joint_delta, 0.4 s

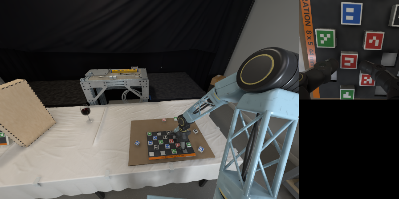R joints 24 29 30 131 -33 26 23, 540 18 801, 1 1 -100, 99 17 1, 38, tips 0 -32 175, 30 95 176, 0 30 177, -30 95 176. Torso joints 416. Base. Head 5 35. Camera 28 210 1584, 81 6 -58, 8 -100 0

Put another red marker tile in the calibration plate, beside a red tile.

R516524493386566586420504t500498501i500525485m500502501r500523486
